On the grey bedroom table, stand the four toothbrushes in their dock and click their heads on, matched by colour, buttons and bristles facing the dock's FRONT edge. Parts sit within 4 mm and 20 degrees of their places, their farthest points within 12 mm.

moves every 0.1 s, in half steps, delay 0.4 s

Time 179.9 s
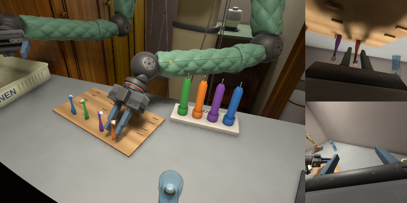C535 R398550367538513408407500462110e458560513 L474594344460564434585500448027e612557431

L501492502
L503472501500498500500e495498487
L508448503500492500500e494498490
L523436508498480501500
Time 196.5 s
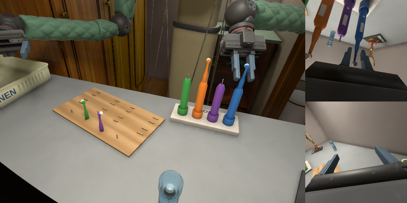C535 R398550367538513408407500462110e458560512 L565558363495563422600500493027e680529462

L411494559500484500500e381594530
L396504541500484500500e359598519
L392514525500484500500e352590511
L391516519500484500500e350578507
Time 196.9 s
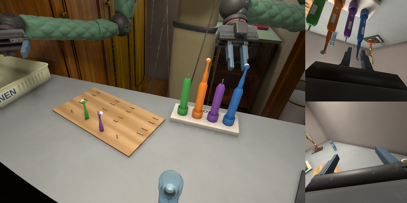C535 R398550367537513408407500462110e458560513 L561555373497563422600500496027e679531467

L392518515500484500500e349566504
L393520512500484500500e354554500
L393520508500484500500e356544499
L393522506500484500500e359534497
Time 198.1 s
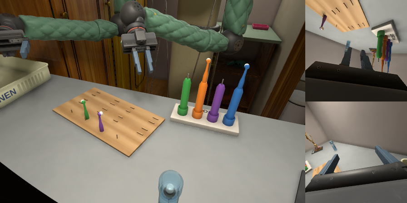C535 R397550367538513408407500462110e458560513 L494566383525563426595499532027e594565473

L396536492501484502500e404478415
L402540485501484502500e414472385
L411548475501484502500e418466380
L426550469503486501500e426460394
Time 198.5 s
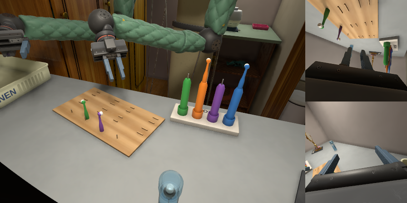C535 R397550367538513408407500462110e458560513 L471573382534563430590499544027e569564471

L452546465503490501500e441466427
L478538470e460478464
L495522483501498502500
hold
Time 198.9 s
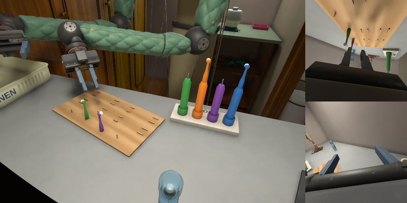C535 R397550367537513408407500462110e458560513 L450582378542562434584500554027e550559452

hold
hold
hold
hold
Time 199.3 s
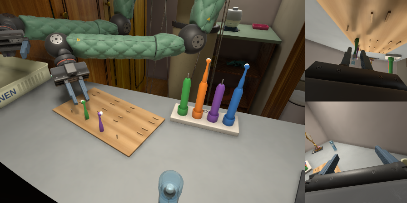C535 R397550367538513408407500462110e458560513 L445589373545563437582499557027e543554442

L502498499
L503498497
hold
hold
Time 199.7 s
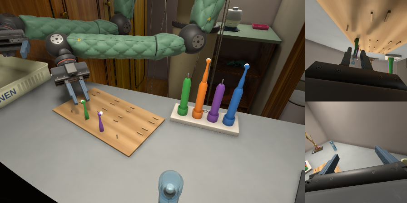C535 R397550367538513408407500462110e458560513 L445589373545563437582499557027e543554442

L504496500
hold
L506500498
L508510493
L514518486
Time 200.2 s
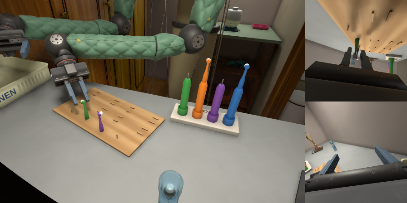C535 R397550367538513408407500462110e458560513 L445589372545563437582499557027e543554442

L516518481
L516514481
L515508483
L512504487
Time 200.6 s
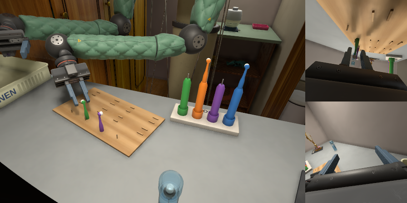C535 R397550367538513408407500462110e458560513 L446590372545563437582500557027e543555442

hold
hold
L503496501500500500473
hold
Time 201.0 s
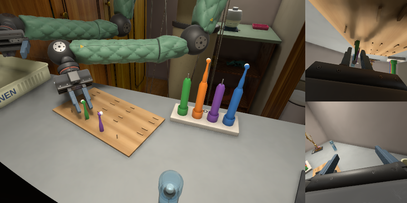C535 R397550367538513408407500462110e458560513 L449594368545563437582499557027e545555441

hold
hold
L504496500
L507476502
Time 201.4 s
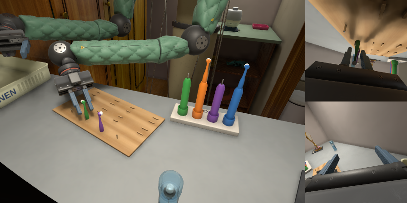C535 R397550367538513408407500462110e458560513 L449594367545563437582499557027e546555440

L510448503e498500501
L531428503501508502500e518514534
L561422506500516500500e540528570
L581426509497524499500e568532574
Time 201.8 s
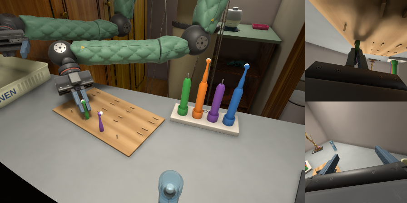C535 R397550367538513408407500462110e458560513 L450594367545563437582499557010e546555440

L589430508497532499500e596528542
L590438505497538499500e618522505
L592444505499540498500e630516487
L590446505500540500500e633508482
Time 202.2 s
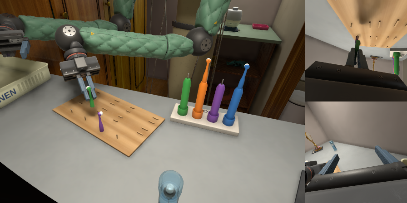C535 R397550367538513408407500462110e458560513 L458580368539564434586500551010e551559448

L589446508500540500500e634500480
L588448511500538500500e637492476
L593448513500540500500e642484472
L595450512500540500500e647474470
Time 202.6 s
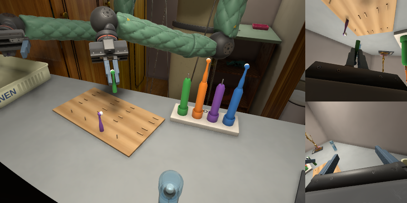C535 R398550367538513408407500462110e458560513 L476567369520564425597500525010e576564453

L594452510498538501500e650462467
L596456509498538501500e658446464
L597462511500540500500e665430461
L594472508500538500500e663416462
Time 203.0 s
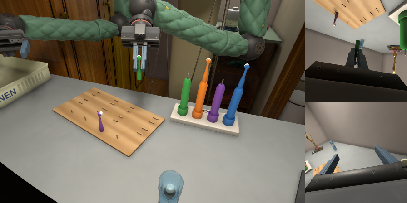C535 R397550367538513408407500462110e458560513 L495557371497564423600500496010e606562450

L594482508500536500500e665398461
L574502507500528500500e634406469
L546522503500520500500
L522522500499510498500
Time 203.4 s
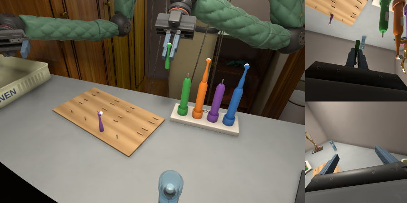C535 R398550367538513408407500462110e458560513 L515548373476564427595500468010e641552443

L507512502499504498500
hold
hold
hold
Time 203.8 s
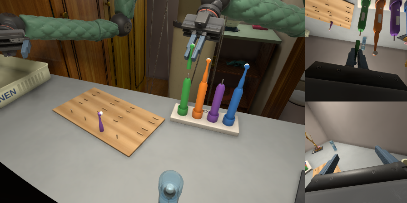C535 R398550367537513408407500462110e458560513 L528550374462564433587500451010e669533438

hold
hold
L500496504
L498496505
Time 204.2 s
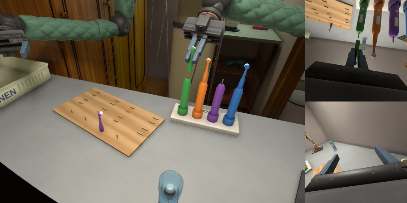C535 R397550367538513408407500462110e458559513 L528551374462564433587500451010e671531438

hold
hold
hold
L500502504
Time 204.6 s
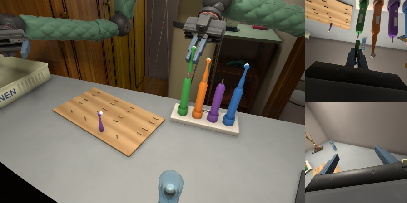C535 R398550367538513408407500462110e458560513 L529551374462564433587500451010e672531438

L500508504
L499512503
L499514503
L500518504
L500522504
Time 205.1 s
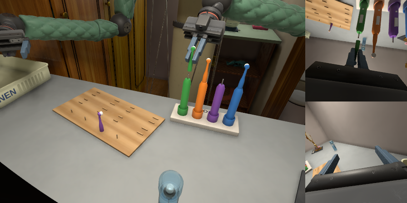C535 R398550367538513408407500462110e458560513 L529551374462564433587500451010e671531438

L498532501
L497544499
L499534498
L500532500
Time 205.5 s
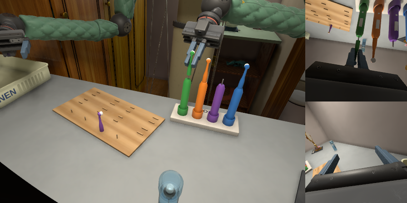C535 R398550367538513408407500462110e458560513 L528555374462563433587500451010e671532440

hold
hold
L503512501
L504502505505500496517
